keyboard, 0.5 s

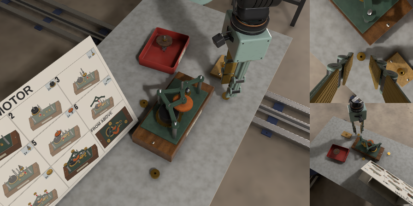R 230 767 619, 0 100 0, -15 0 99, 42. Camera 834, 0 81 58, 100 0 0

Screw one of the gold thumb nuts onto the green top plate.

> f12
